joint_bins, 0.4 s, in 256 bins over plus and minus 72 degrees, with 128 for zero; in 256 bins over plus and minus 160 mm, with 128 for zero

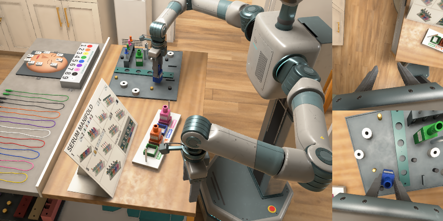R joints 75 63 -83 119 -99 88 -88, 507 -343 84, 1 0 -100, -58 -81 0, 40. L joints 104 70 -89 95 -84 103 -154, 553 518 278, 0 0 -100, 0 -100 0, 71. Torso joints 759. Base. Camera 754 1086 1181, -15 -71 -69, -98 19 2

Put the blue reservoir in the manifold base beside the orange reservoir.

136 109 131 129 135 138 145 67 128 128 128 128 128 128 128 141 128 128 128 128
